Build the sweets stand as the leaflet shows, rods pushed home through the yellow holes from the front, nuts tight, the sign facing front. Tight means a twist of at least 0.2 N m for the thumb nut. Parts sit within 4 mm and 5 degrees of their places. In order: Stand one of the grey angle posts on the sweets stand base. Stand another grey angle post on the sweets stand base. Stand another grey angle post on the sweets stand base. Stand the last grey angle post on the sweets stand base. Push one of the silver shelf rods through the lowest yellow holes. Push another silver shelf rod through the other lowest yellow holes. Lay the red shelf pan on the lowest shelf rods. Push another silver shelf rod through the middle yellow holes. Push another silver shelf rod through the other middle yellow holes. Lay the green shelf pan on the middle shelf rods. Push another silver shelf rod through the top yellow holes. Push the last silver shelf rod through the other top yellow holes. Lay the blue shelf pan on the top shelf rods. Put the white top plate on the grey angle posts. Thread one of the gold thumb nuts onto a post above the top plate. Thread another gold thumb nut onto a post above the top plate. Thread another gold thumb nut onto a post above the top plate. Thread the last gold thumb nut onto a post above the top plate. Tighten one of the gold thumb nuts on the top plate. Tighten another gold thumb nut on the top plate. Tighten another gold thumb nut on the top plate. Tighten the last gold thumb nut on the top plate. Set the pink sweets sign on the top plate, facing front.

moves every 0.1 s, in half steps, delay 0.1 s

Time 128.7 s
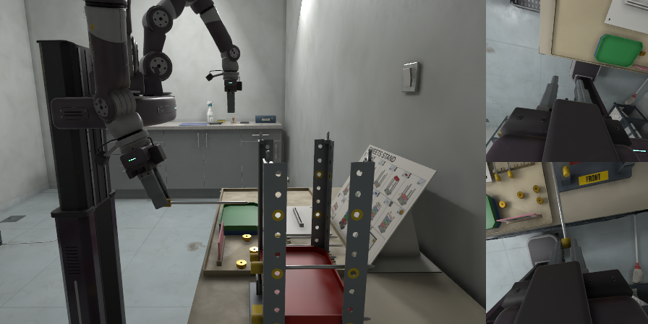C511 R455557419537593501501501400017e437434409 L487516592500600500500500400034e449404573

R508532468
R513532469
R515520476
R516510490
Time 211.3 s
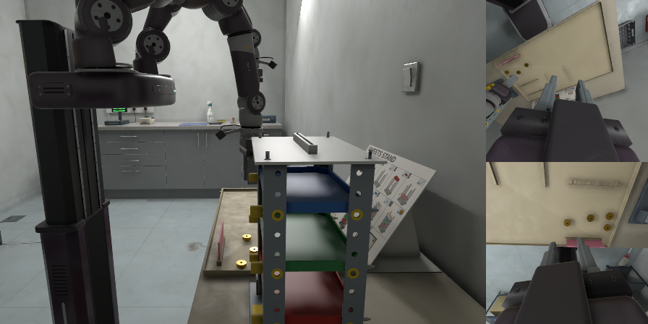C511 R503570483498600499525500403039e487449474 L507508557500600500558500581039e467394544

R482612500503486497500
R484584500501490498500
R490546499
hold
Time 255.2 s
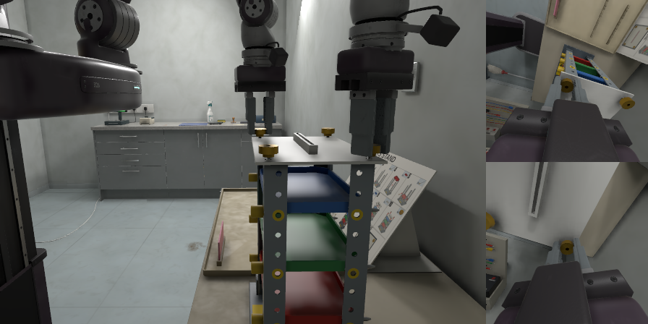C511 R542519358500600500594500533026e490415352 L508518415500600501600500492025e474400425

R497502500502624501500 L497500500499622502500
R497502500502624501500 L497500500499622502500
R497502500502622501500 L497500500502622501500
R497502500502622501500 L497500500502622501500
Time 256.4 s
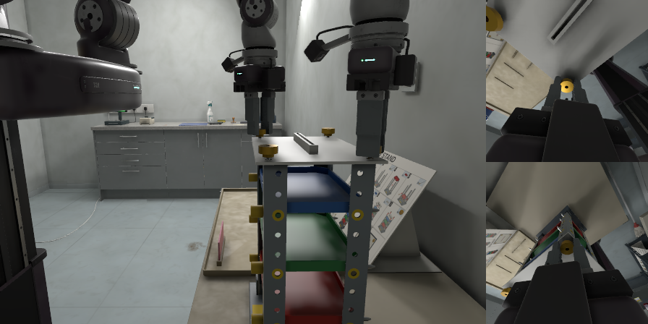C511 R542520358500600500430500428026e490415352 L508518415500600500407500463025e474401425

R497502500502624501500 L499500502500622500500
R497502500501622498500 L499500502499622502500
R497502500500622500500 L497500500500620500500
R498502499502624501500 L497500500500622500500
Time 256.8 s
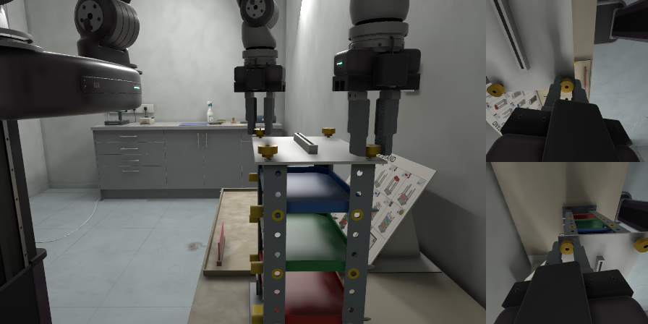C511 R542520358500600500400500509026e490416352 L508518415500600500413500548025e474401425

R498502499503624500500 L497500500502622501500
R497502500501614498500 L497500500502614501500
R497502500500574500500 L497500500500572500500
R497502500500522500510 L497500500499520502510
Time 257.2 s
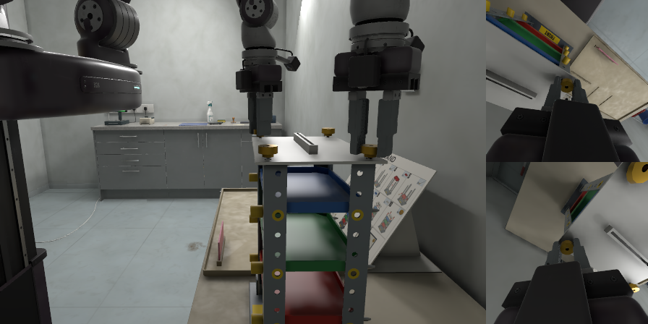C511 R542520357500600500434500575026e490416352 L508518415501600500469500595025e474401425

R497502500500456500508 L497500500500456500500
R497502500500406500500 L500498500500406500500
R497498500498384499500 L498498499500382500500
R497496500498378499500 L497498500500378500500
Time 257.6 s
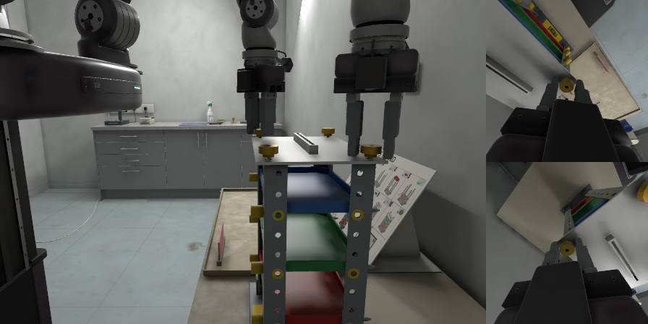C511 R542520357500600500405500530034e490416352 L508518415500600500424500565035e474401425

R497496500498378499500 L496498502500378500500
R497498500500378500500 L497498500500378500500
R497498500500378500500 L497498500500378500500
R497498500498378499500 L497500500500378500500
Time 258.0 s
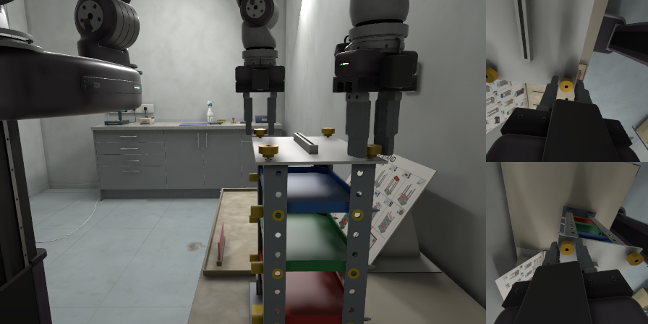C511 R542520358500600501417500444034e490416352 L508518415500600500402500482035e474401425

R497498500498380499500 L498498499500378500500
R497500500497380500500 L498498499501378498500
R497498500497378500500 L497498500501380498500
R497498500500378500500e502504501 L497498500500380500500e508498499
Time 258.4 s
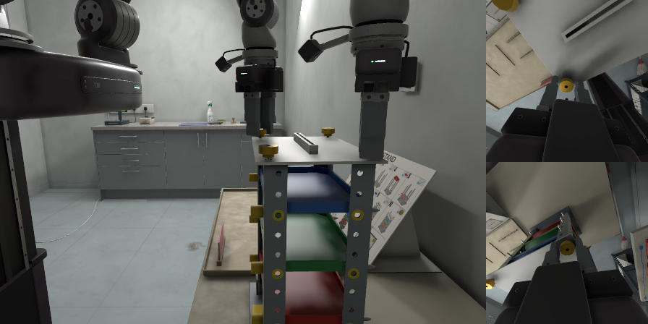C511 R542520357500600500491500400034e490416352 L508518415500600501452501412035e473401425

R497498500500378500500 L499498502498378499500
R498500499498378499500 L497500500498378499500
R497500500498378499500 L497500500500378500500
R497498500498380499500 L497498500500378500500
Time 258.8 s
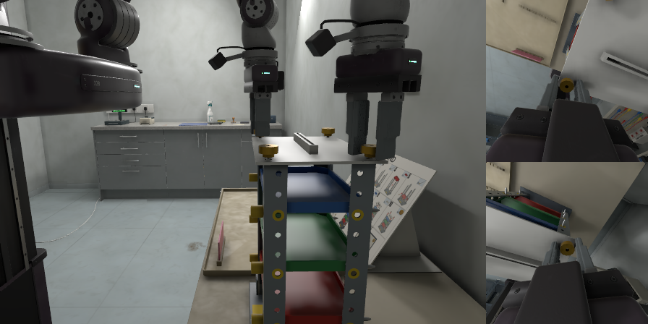C511 R542520357500600500572500431034e490416352 L508518415500600500538500408035e474400425

R497496500498380499500 L497498500500380500500
R497498500498378499500 L497498500501380498500
R497498500500378500500 L497498500501378498500
R497498500500380500500 L498498499500378497500
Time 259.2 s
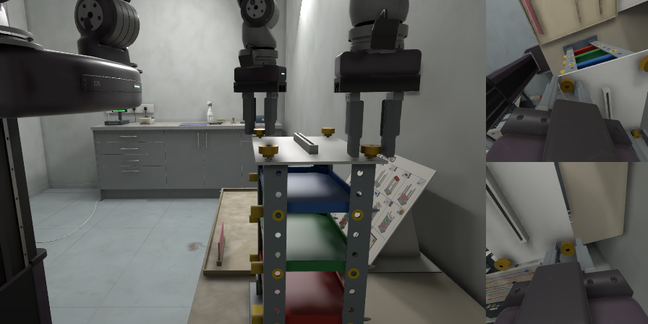C511 R542520358500600500599500512034e490416352 L508518415500600501596501472035e474401425

R498498499498380499500 L498498499498378499500
R498498499498378499500 L497500500500378500500
R499498502498378499500 L496500502500380500500
R499498502498386499500 L497498500501388498500
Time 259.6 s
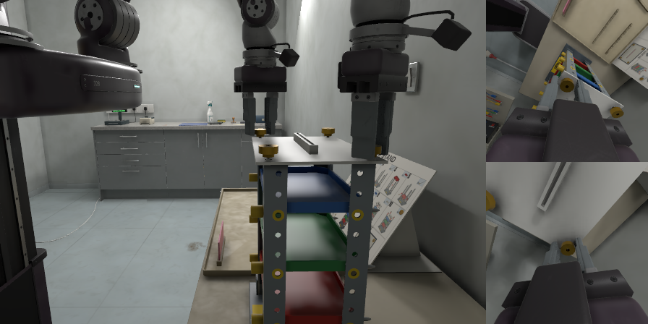C511 R542520357500600500553500585034e490416352 L508518415499600500582500557035e474401425

R497498500501428498500 L497498500501428498500
R497498500501482498488 L497498500500480500487
R497498500500546500500 L497498500500546500500
R497498500500594500500 L500498500500596500500
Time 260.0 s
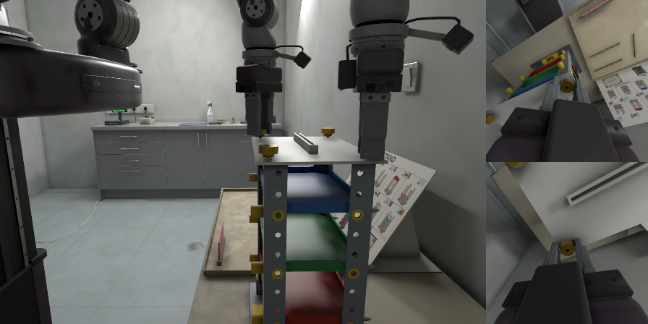C511 R542520357500600500537500593026e490416352 L507518415500600501571500570026e474401425

R497498500502618501500 L500498500500618500500
R497498500502622501500 L497498500500620500500
R497498500500622500493 L497498500500622500494
R497498500500622500504 L497498500499622502500
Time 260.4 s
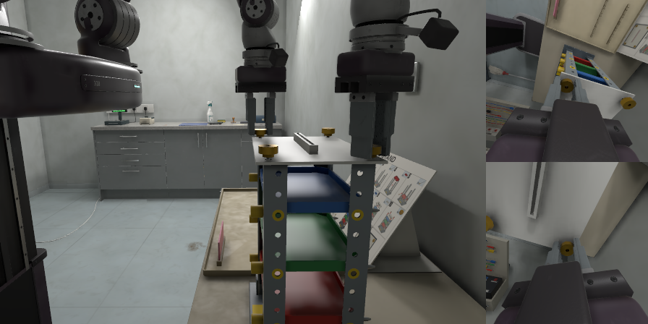C511 R542520357500600500595500531026e490416352 L508518415500600501600500491026e474401425

R497498500502622501500 L497500500499622502500
R498498499502620501500 L497500500499620502500
R497498500500620500500 L497500500500622500500
R497498500500622500500 L497500500500622500500
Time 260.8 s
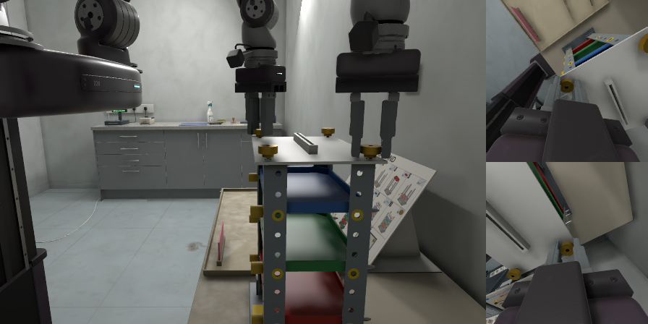C511 R542520357500600500584500446026e490416352 L508518415500600500556500417026e474401425

R497498500503622500500 L497500500502622501500
R497498500503622500500 L497500500502622501500
R497498500502622501500 L497500500500622500500
R497498500502622501500 L497500500500620500500
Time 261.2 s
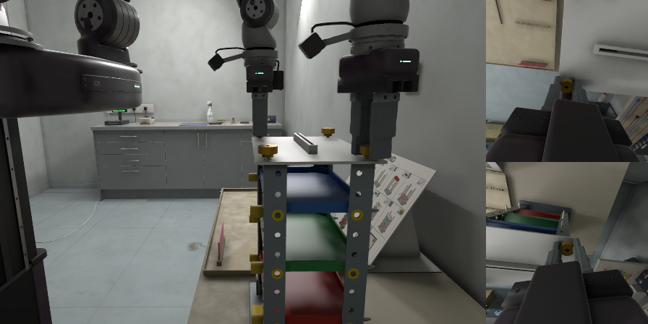C511 R542520357500600500511500401026e490416352 L508518415500600500470500405026e474401425

R497498500502622501500 L497500500502620501500
R499498502503622500500 L497500500502622501500
R499498502501620498500 L497500500499622502500
R497498500501620498500 L497500500499622502500
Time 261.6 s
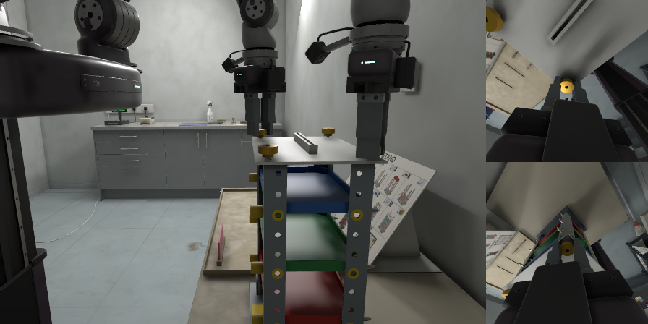C511 R542520357500600500429500429026e490416352 L508518415500600500407500463026e474401425

R497498500503622500500 L497500500500622500500
R499498502503622500500 L497500500500622500500
R499498502501622498500 L497500500500622500500
R497498500500622500500 L497500500500622500500
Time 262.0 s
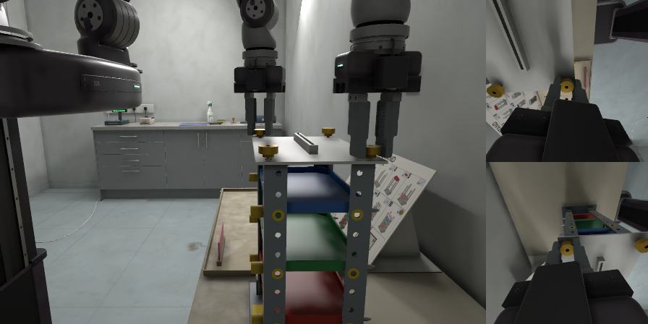C511 R542520357500600500401500510026e490417352 L508518415500600500413500549026e474401425

R497498500500622500500 L497500500500620500500
R497498500501612498500 L497500500500612500500
R499498502501572498500 L497500500500572500500
L497500500500528500500
